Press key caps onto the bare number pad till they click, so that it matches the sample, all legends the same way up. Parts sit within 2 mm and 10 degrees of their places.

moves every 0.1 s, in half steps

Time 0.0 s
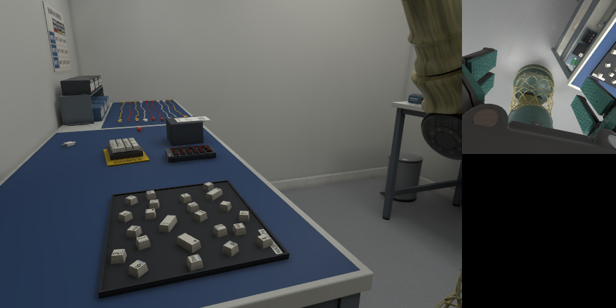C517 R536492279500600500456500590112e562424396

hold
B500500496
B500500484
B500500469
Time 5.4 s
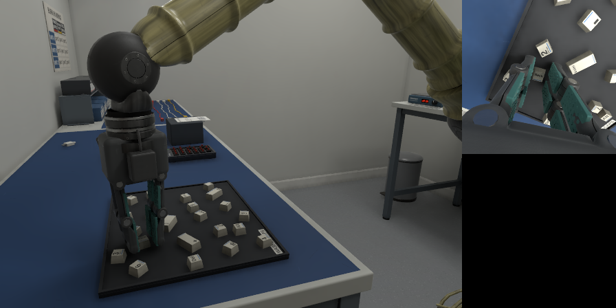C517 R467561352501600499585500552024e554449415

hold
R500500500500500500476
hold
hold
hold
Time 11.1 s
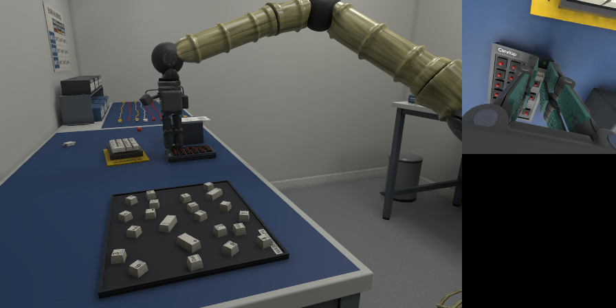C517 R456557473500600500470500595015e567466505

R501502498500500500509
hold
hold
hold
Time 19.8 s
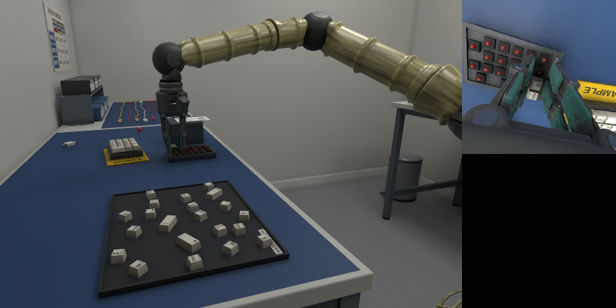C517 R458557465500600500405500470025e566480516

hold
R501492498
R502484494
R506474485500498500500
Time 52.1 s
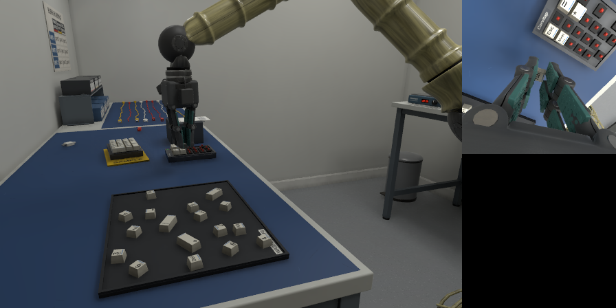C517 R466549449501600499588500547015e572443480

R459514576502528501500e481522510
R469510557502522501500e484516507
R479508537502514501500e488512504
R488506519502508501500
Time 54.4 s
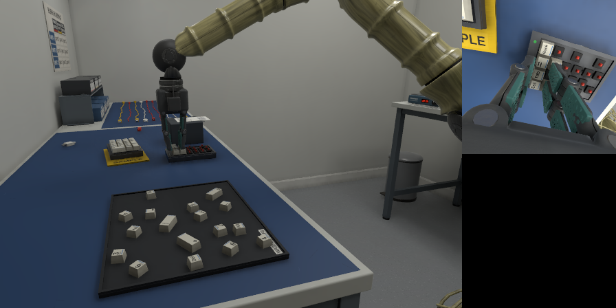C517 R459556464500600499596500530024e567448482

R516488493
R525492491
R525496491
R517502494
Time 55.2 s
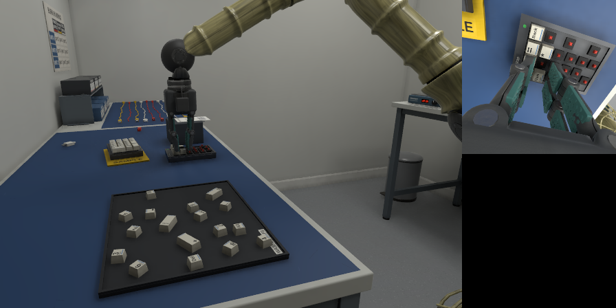C517 R465556462499600499596501529024e571445482

hold
hold
R502512501
R503504499501498496500
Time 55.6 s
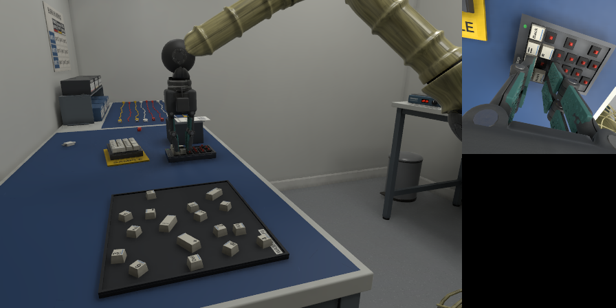C517 R464556462498600499596502529024e571445483

R505490487501496496500
R512474470499492497500
R523466440500482500500e517480489
R536474413500472500500e515476482
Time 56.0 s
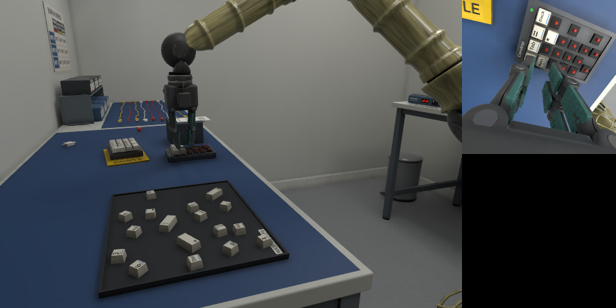C517 R467552455499600499593501537024e573442481

R544488393501466498500e511476472
R548496383501464498500e508478469
R552500379500464500500e505482465
R553502377498462499500e501484464
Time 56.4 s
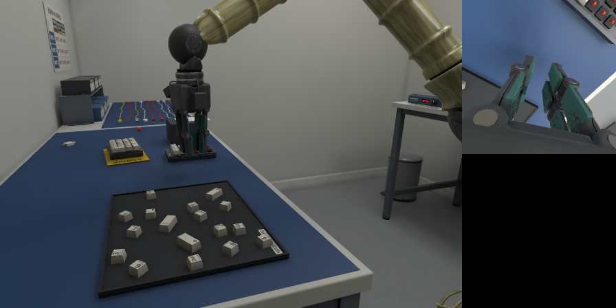C517 R477550430500600500580500560024e575437473

R552502374498462499500e496488462
R549506375498462499500e493492458
R549512380500462500500e487498456
R546518387500464500500
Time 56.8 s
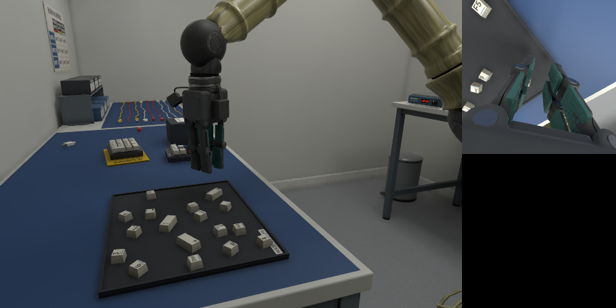C517 R488552403500600500559500581024e574435463

R541522402499470497500
R532524418499476497500
R523522440498482499500e483508478
R517514462498488499500
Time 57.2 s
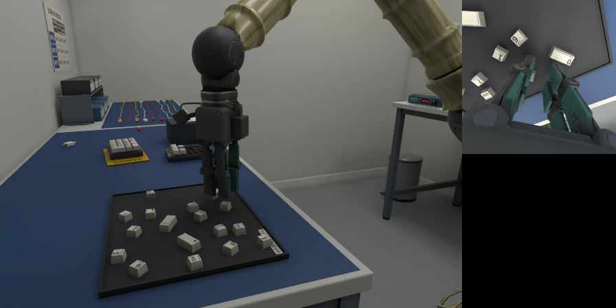C517 R495556386500600501543499590024e570435454

R508508480498494499500
R504504491
hold
R500500500
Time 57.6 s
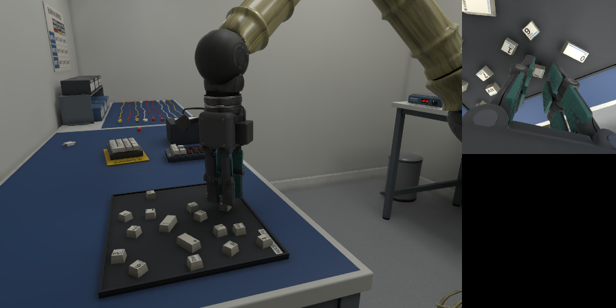C517 R497558381501600500540500592024e569436453

R500500500500498500500
hold
hold
R500506500
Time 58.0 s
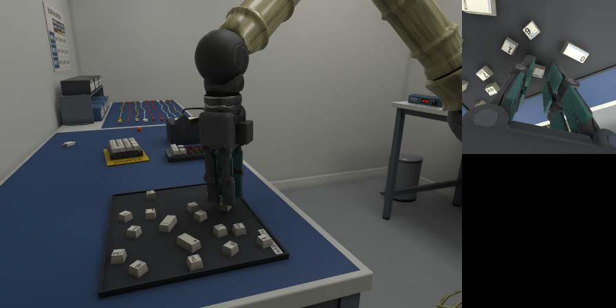C517 R497558382501600500539500592024e569436453

R498512499
R498514499
R500510500
R502506501
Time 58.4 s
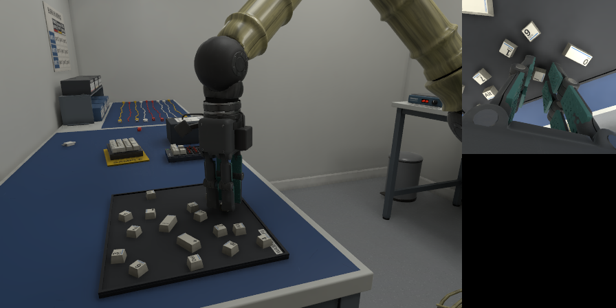C517 R497560381501600500539500592024e568437452

hold
hold
R501498498
R501498498499500502476
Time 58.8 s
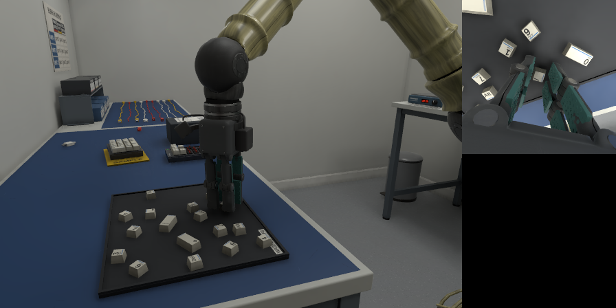C517 R497560381500600500539500592024e567437452

hold
hold
hold
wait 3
R500494500
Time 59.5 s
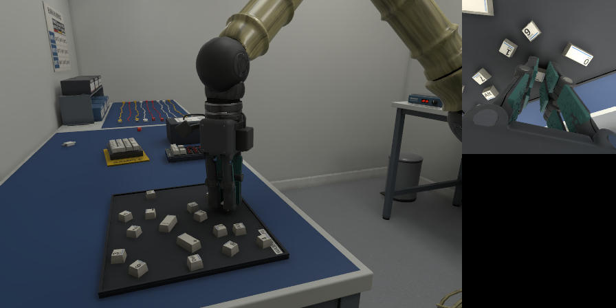C517 R497560381500600500539500592015e568436452

R499484502
R495470513500504500500
R488458530500508500500e517492528
R477454560500518500500e520494542
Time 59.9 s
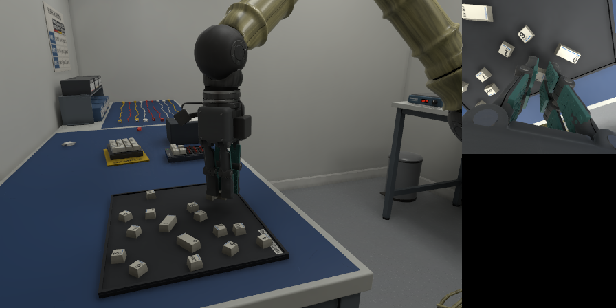C517 R495554385500600500542501591015e571435456

R463460589501526498500
R454476611501532498500
R449492624500538500500e512506552
R448498628500538500500e507510552
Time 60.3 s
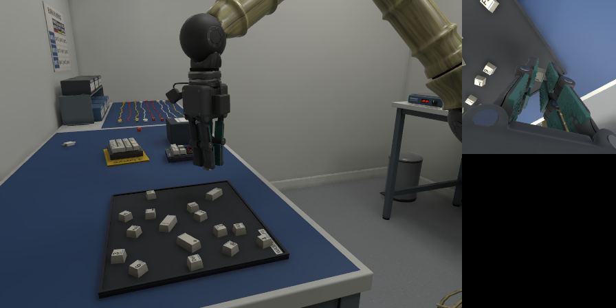C517 R488549404501600499559500581015e575435467

R447498630502538501500e507512543
R448500626502538501500e504514538
R450502627502538501500e501516537
R451504625502538501500e494518532
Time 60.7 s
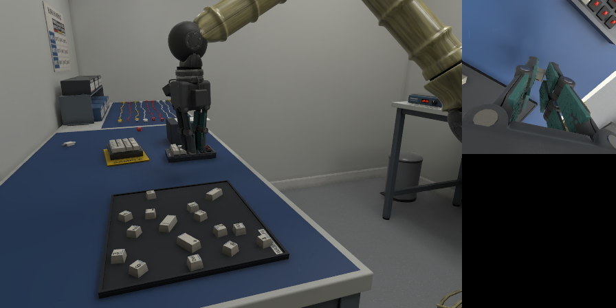C517 R476549433501600498580500560015e575439477

R451510618502536501500e489520528
R458514602502530501500e487522523
R465514583504524501500e486520518
R473510558504518501500
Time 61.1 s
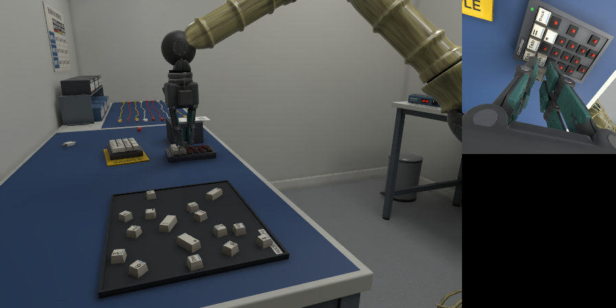C517 R467551458501600498592500538015e573444483

R482508536502512501500
R491506518500508500500
R496502509
hold
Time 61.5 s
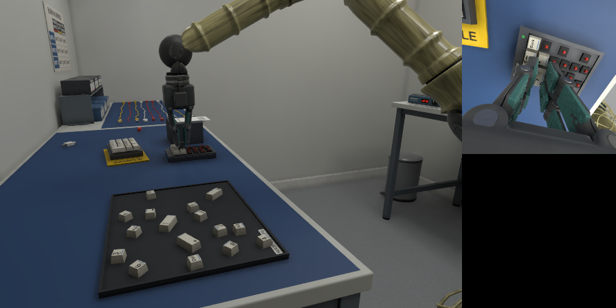C517 R463553466500600499595500530015e571445484

hold
hold
R501504498
R501510498501500503500
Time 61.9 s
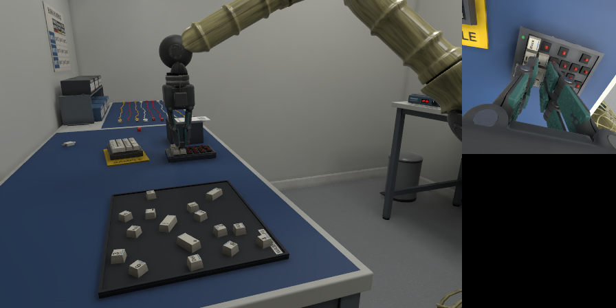C517 R463553466500600499595500530015e571446484

R501514498
R501512498500500500500
hold
hold
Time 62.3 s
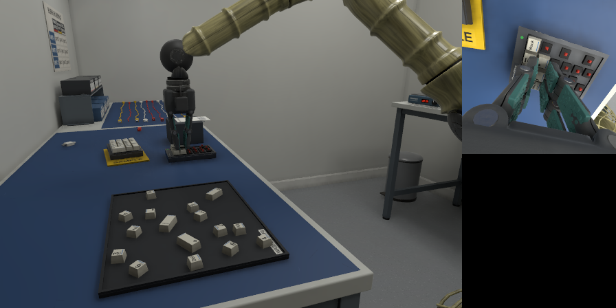C517 R463556466500600499595500530015e570446484

hold
R501500498500500500510
R501500498500500500509
hold
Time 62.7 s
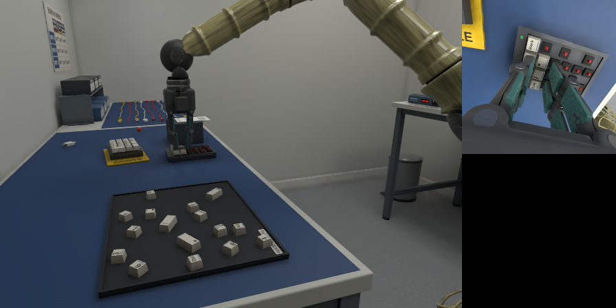C517 R464556465500600499595500530024e571446484

hold
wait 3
R498494495
R493488491
R488490480
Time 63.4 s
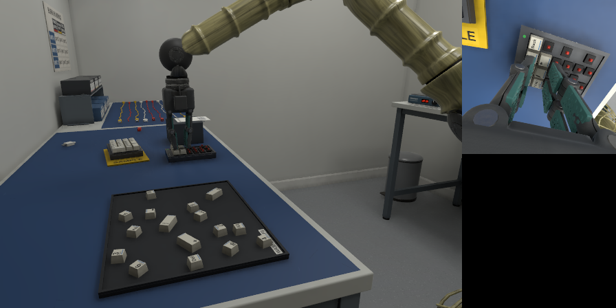C517 R463555465500600499595500530024e570446483

R484496474
R486502480
R493506491
R498514499
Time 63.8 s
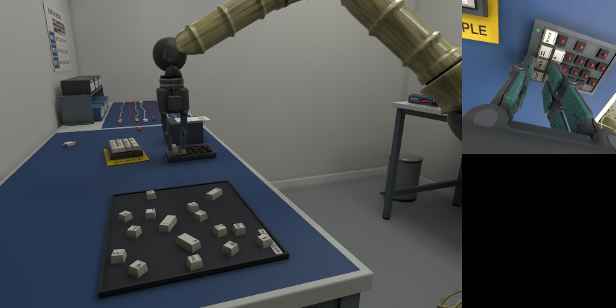C517 R460555461500600499595500530024e568446480

R500522500e493512506
R501518498e495510507
hold
hold
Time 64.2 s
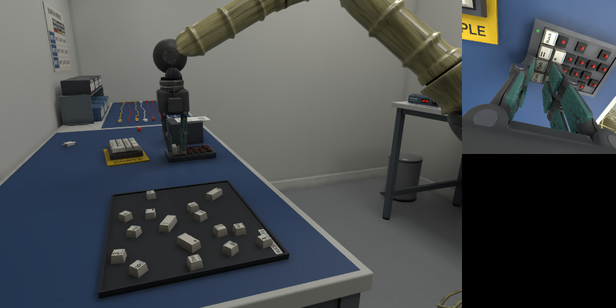C517 R460556461500600500595500530024e567447481

hold
R501512498
R500506496
R503490486
R508474469
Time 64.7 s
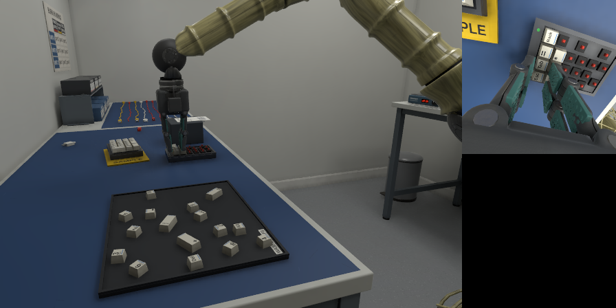C517 R460556460500600500595500530024e567447480

R514468441499498502500
R521474414500496500500e508474464
R526488394500496500500e503476454
R526496384e500476444
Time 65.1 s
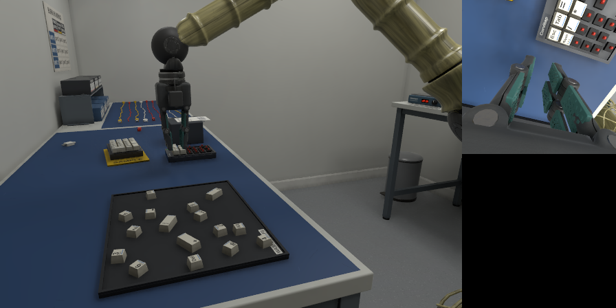C517 R463550445500600500595500532024e569441472

R530498379500496500500e498480439
R531498377e497482437
R529500376498496499500e496486434
R528502374498494499500e495488431
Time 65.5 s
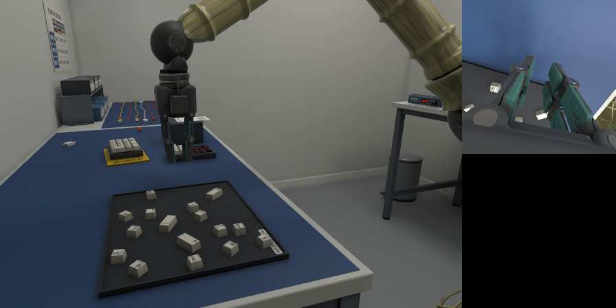C517 R470550418500600500594500534024e569437457

R529500376e495490431
R529500376498496499500e497492430
R529500376498496499500e497496430
R529500376500496500500e498498428
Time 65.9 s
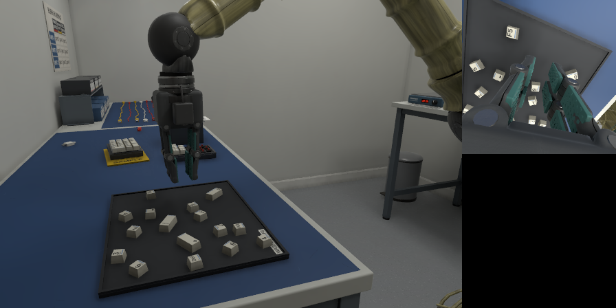C517 R477550387500600500593500538024e568435441

R530502379500496500500e498500428
R530506379498496499500e497504426
R527512382498496499500e494508427
R527518388498496499500e494512429
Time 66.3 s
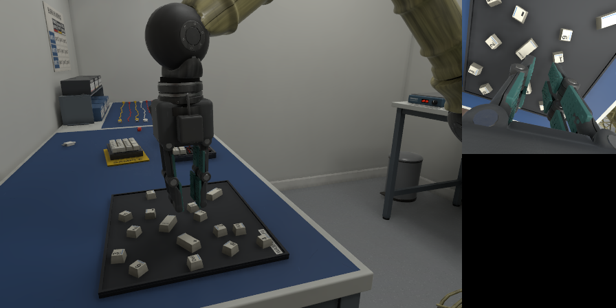C517 R483552360500600500591500540024e567436423

R523522404e494514438
R518522421499498502500e494516448
R514520443499498502500
R511516461498498499500
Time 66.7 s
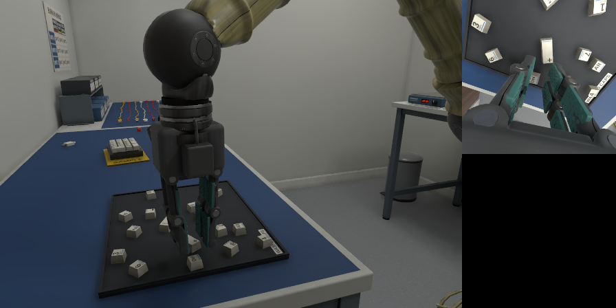C517 R487556344500600500591500542024e566439411

R506508479
R501504492
hold
hold
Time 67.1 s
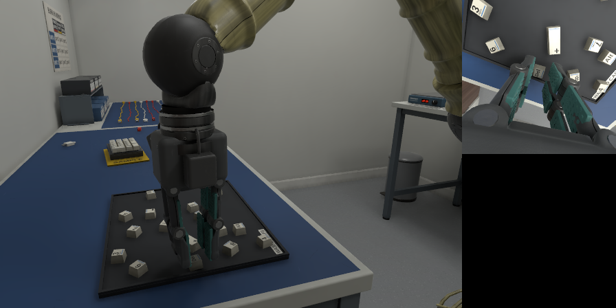C517 R488558339500600499591500542024e565440409

hold
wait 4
R499506502
R499512502
R500514500
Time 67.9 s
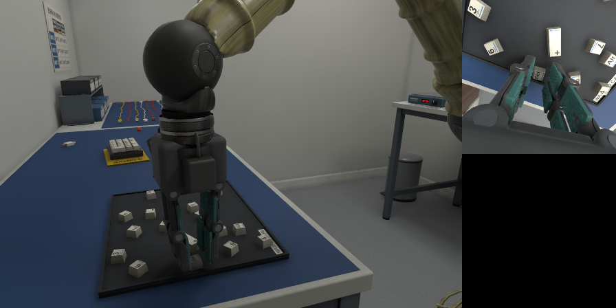C517 R487559340500600499591500542024e564440409

R501510498
R503506499
hold
R500500500
hold
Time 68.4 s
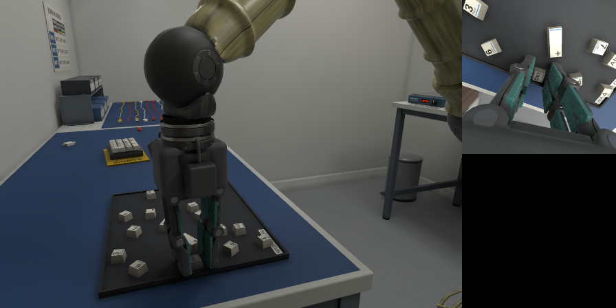C517 R488561340500600499591500542024e564441409

R500500500502500501476
hold
hold
hold
hold
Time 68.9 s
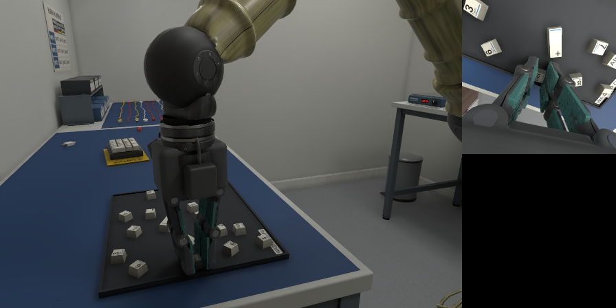C517 R488561340500600500591500542015e564441408

hold
R500498500
R500492500
R499484502
R499470513
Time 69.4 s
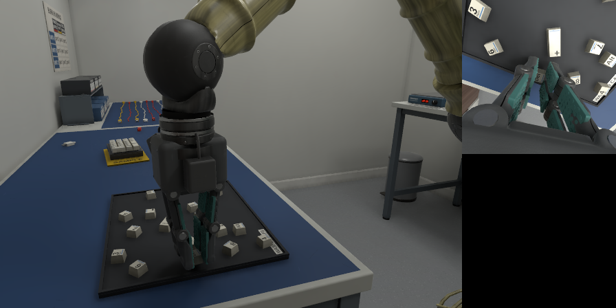C517 R487558340500600500591500542015e565440408

R498458532
R496454565498502499500e515472560
R494460597e516470579
R493476622500504500500e517476588
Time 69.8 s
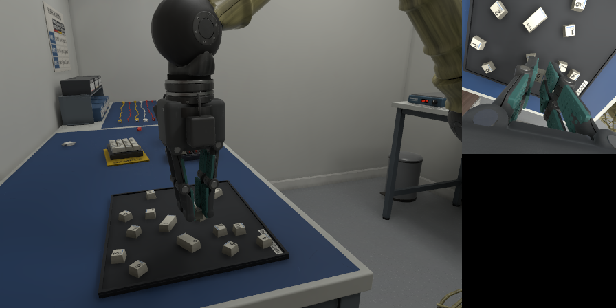C517 R487550353500600499591501542015e569434420

R492490634e516482590
R492496636501504498500e517486588
R490500640503504499500e516490586
R490500640502504501500e518494586
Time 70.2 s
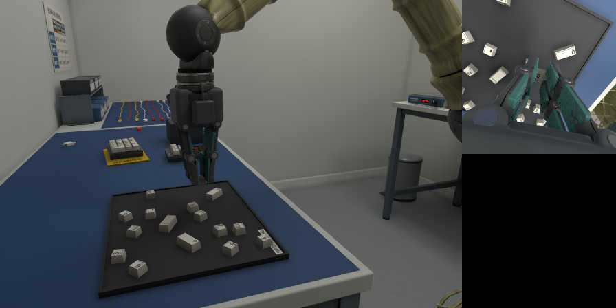C517 R485549383500600499592500539015e573431440

R491498638502504501500e519496587
R491498638502504501500e518500585
R490500640503504499500e520502581
R490500640501506498500e521506579
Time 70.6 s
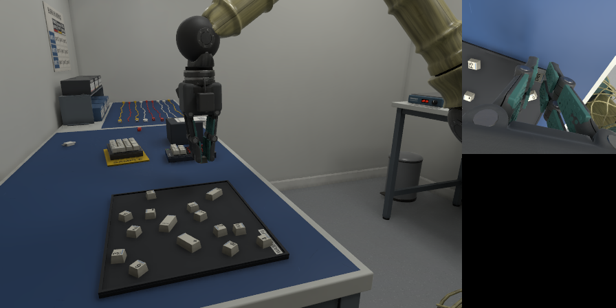C517 R483549414500600499593501536015e577431460

R491500638e521510577
R492500636502504501500e522512575
R492502636502504501500e521514573
R491504632502504501500e516518569
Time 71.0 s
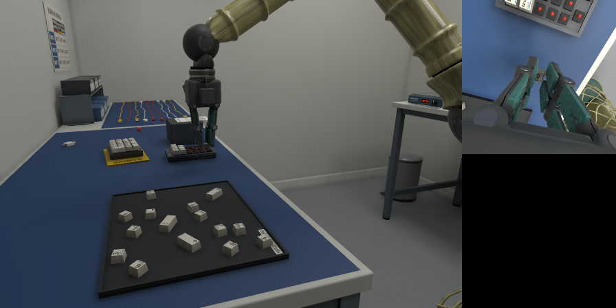C517 R482549449500600498595501533015e583434478

R492508626502504501500e515520562
R492512609e510520551
R493514590503502499500e505520541
R494512564e502516527
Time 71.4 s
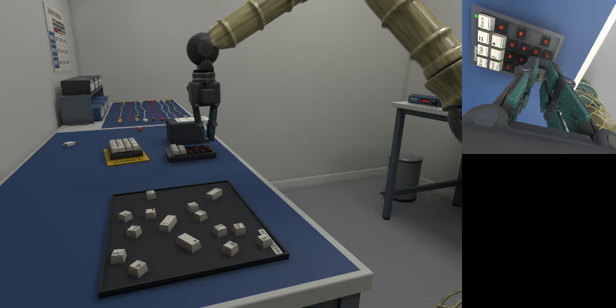C517 R480552471500600499595500531015e585439491

R496508543502502501500e502510518
R499504525
R500500511
hold
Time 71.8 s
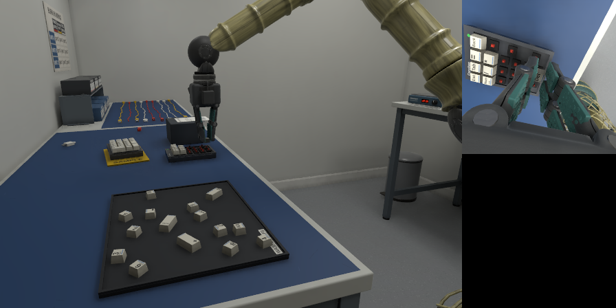C517 R480553476500600499595501530015e586440494

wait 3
R499500497
hold
hold
R501498498
hold
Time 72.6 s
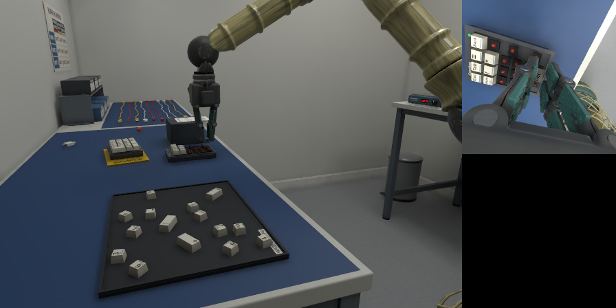C517 R480553476500600499595501530015e586440494

hold
R503508499
R503514499
R501516498
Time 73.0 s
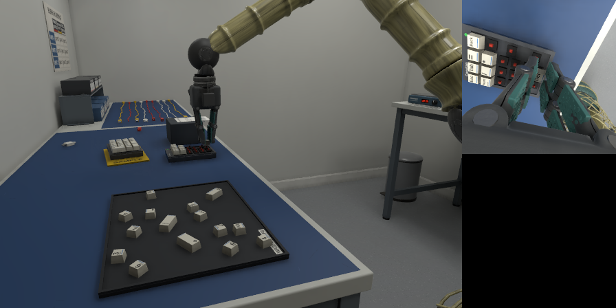C517 R480555476500600499595501530015e585440493

R500516500
R500518500
R501520498
R501516498
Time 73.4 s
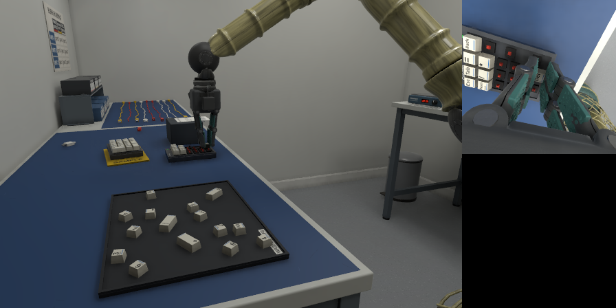C517 R480557476499600500595501530015e584441493

hold
R503508499
R503502499
R501500498
hold
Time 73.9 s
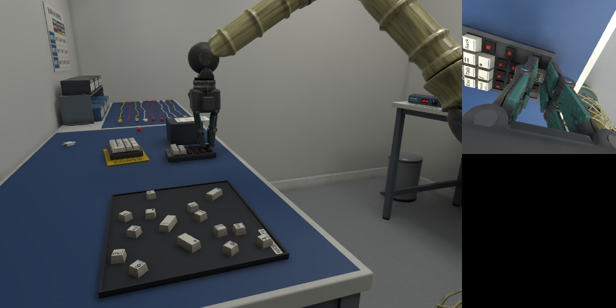C517 R480557476499600499595501530015e584441493

hold
R501500498500500500510
R501500498500500500509
hold
